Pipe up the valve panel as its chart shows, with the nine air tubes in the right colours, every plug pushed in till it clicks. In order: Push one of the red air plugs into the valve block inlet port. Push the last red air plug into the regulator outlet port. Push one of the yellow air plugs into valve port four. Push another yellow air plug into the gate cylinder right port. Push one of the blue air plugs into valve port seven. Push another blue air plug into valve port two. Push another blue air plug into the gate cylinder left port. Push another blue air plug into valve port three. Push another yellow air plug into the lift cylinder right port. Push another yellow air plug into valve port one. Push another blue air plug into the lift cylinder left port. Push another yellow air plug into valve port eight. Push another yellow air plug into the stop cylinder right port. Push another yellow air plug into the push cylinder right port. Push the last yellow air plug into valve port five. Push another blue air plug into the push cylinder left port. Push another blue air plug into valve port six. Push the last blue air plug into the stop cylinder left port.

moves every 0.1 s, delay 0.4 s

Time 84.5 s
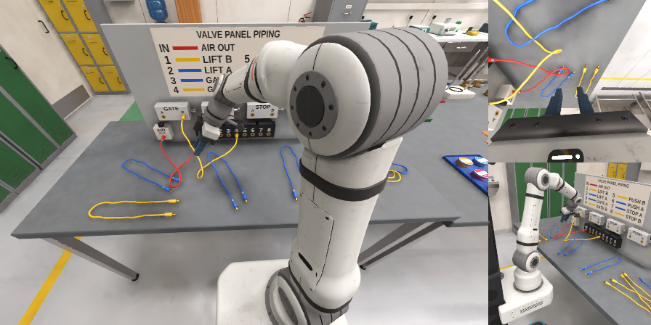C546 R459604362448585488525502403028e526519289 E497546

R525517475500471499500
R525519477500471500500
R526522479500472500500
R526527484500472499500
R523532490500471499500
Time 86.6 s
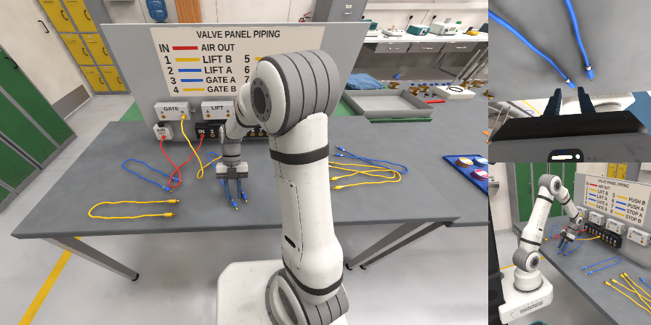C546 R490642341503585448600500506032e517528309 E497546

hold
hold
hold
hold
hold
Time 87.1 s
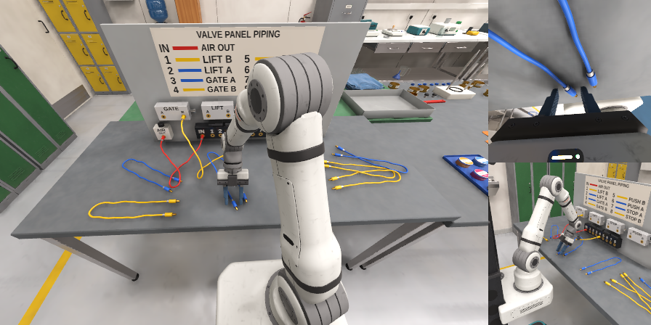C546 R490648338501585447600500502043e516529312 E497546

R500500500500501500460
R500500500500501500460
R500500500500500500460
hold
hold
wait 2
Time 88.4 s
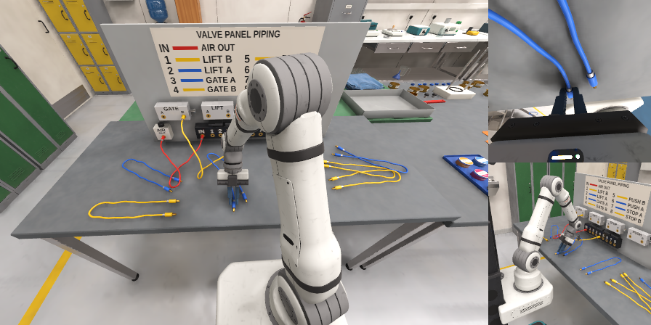C546 R490649338501585447600500501013e516530312 E497546

R509469520500528500500
R510472521500528500500
R511474522500528500500
R511476523500528500500
R510478524500528500500
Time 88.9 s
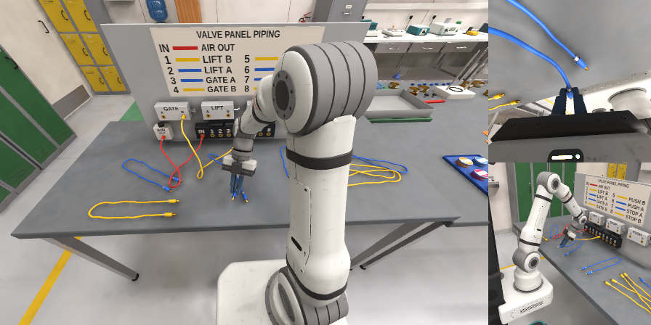C546 R492634343482585451594500466013e524524304 E497546

R510480525500528500500
R511481526500528500500
R511483526500528500500
R511485527501528500500
R511486529501528500500
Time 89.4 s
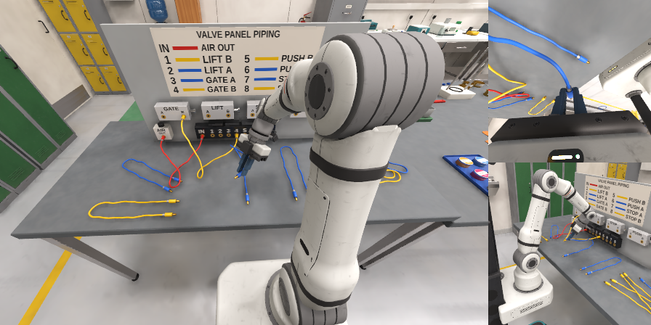C546 R498621355460585466564500424013e532521297 E497546

R511488530500528500500
R511489531500528500500
R511491531501528500500
R511492532501528500500
R511494532500528500500
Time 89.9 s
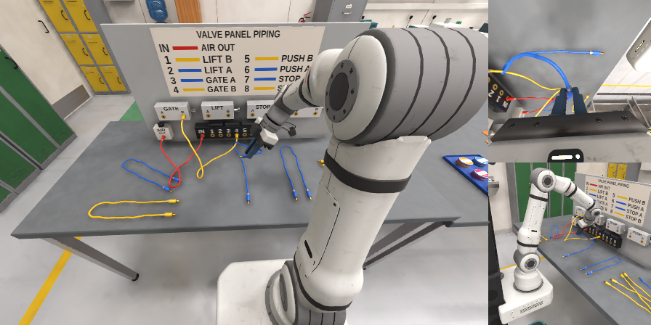C546 R503612368449585488523500403013e536519292 E497546

R511497533500528500500
R512500534501529500500
R512504533501529499500
R512509533500528499500
R511515531500528500500
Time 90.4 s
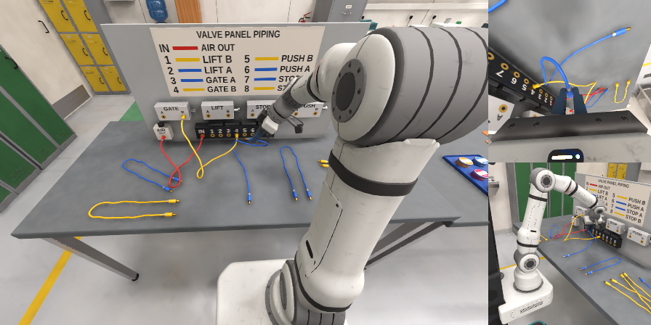C546 R509607386450585517467500406013e537519291 E497546

R510521528501528500500
R509527523501528499500
R509532520500528499500
R508535516500527500500
R506534513500525500500
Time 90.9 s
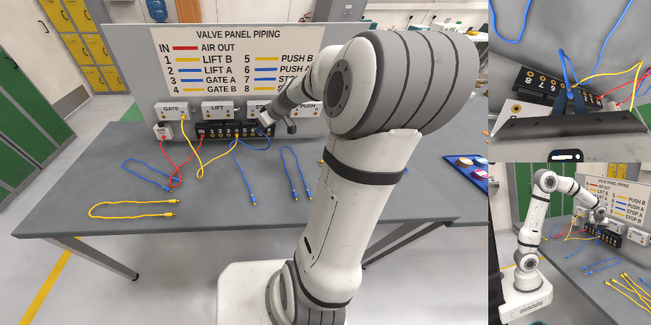C546 R515611404465585540424500435013e536521296 E497546

R504530509500521500500
R503526506500517500500
R502518503500511500500
R500508501500505500500
R500501500
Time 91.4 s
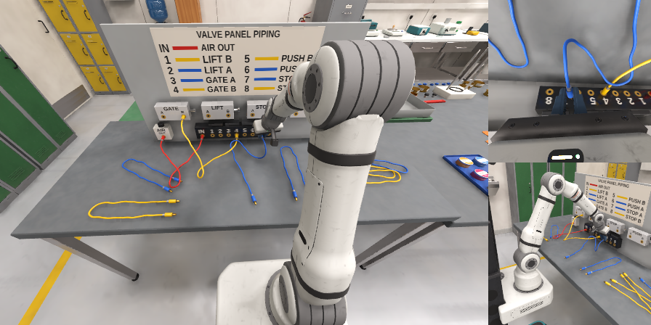C546 R520627414489585552402500479013e533525307 E497546

hold
hold
hold
hold
hold
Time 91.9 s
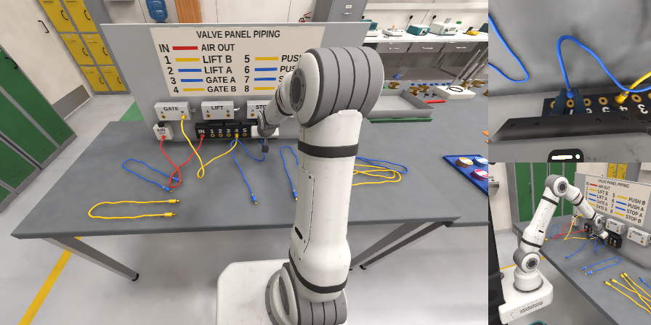C546 R520635416498585553400500495013e531527312 E497546

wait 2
R501499506501503500500
R501497511501505500500
R500498512
R500499510
R500500508
R500500508
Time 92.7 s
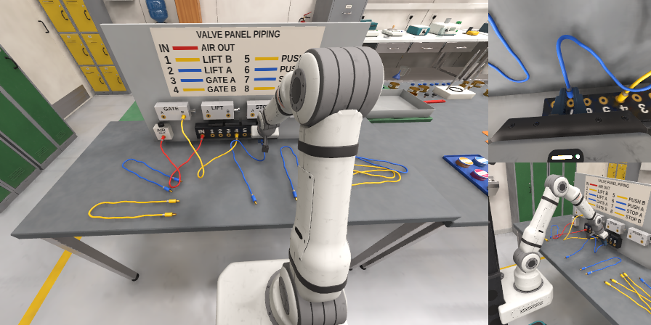C546 R520634416498585553400500496013e531527312 E497546

R500500509
R500500510
R500500511
R500500510
R500500510
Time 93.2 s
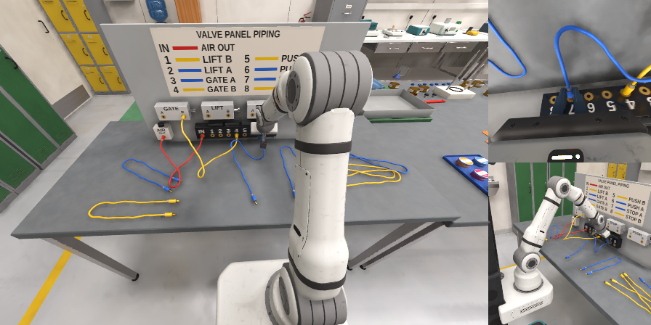C546 R521634422500584554400500500013e530529316 E497546

R500500509
R500499504
R500500501
hold
hold
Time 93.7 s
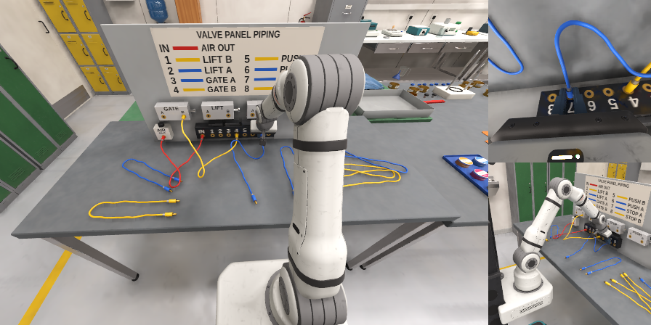C545 R520634425500585552400500500013e530531319 E497546

R500499501501500500516
hold
hold
hold
R501499498500502500500
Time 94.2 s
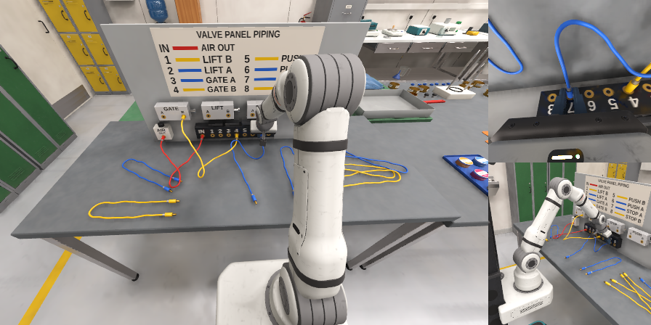C546 R520634425500585553400500500013e530531318 E497546

R502490493500510500500
R503481486500518500500
R506477480500524500500
R511481477500527500500
R516489476500528500500
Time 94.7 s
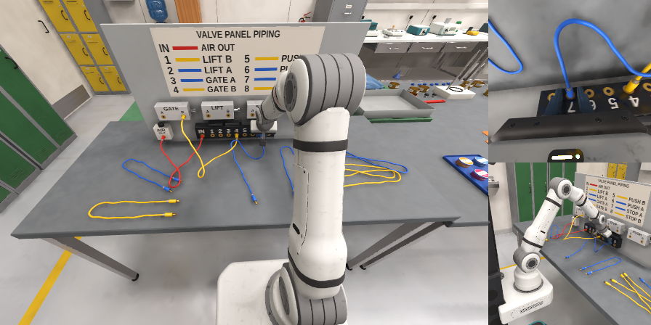C546 R521634425500584554400500501029e530530318 E497546

R519495475500529500500
R519498476500529500500
R518499476500528500500
R518500476499528500500
R518500476499528500500
